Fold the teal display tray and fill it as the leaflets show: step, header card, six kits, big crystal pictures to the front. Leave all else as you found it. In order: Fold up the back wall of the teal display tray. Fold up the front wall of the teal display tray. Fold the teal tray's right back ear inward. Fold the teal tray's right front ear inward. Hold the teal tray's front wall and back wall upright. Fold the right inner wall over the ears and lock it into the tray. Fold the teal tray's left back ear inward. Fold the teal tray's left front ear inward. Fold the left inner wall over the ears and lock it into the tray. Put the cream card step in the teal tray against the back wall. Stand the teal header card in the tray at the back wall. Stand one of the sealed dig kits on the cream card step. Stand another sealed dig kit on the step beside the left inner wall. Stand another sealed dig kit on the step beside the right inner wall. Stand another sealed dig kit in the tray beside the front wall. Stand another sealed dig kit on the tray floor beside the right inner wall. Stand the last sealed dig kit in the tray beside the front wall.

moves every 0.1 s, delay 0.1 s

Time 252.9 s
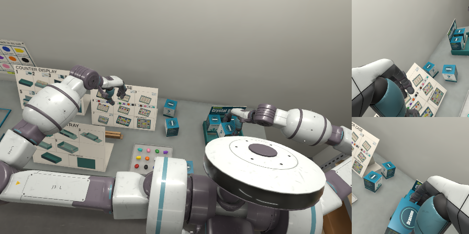C555 R598740407484598485485513598072t521512653i530604654m506604654e716679341 L446714424500600500443500418037t522471653i530413655m506413655e383669302

R529500520500529499500e501501498
R529501522500529499500e499501502
R529501524500529499500e497500505
R529501525500530499500e496500508
R529501525500530499500e495501510
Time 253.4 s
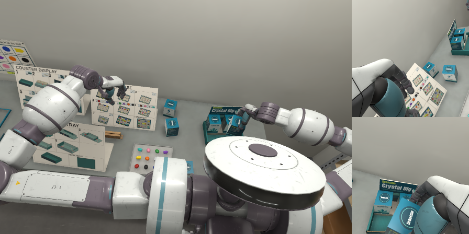C555 R613739418479598495535513593072t521512653i530604654m506604654e717679339 L446714424500600500443500418037t522471653i530413655m506413655e383669302

R529501525500529499500e493501513
R529500527500529499500e492501514
R529500527500530499500e491501516
R528500527500530499500e489501517
R528502526500529498500e488502518
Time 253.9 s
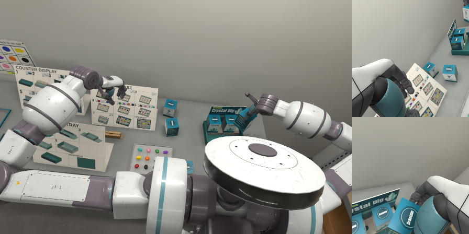C555 R628739430479598506576513563072t521512653i530604654m506604654e715679344 L446714424499600500443500418037t522471653i530413655m506413655e383669302

R526503525500529498500e487502519
R524508523500529499500e487505520
R521518521500527499500e487509519
R518529518500523499500e488514516
R514545514500515499500e490518511
